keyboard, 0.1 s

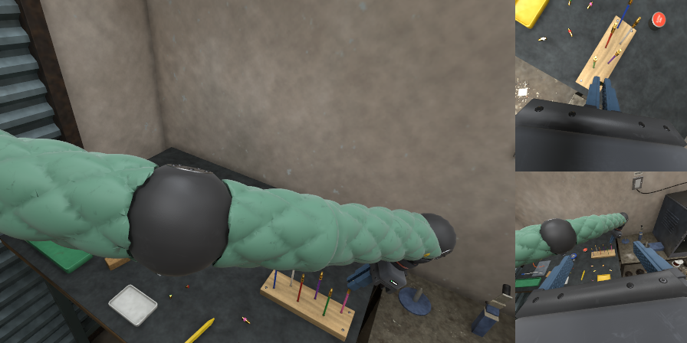R -16 167 30, 44 34 83, 89 -5 -45, 110. L 259 582 440, -49 87 10, 20 -1 98, 7. Camera 727, 3 54 84, 100 -6 0

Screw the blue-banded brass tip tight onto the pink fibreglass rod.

L> e4 z10
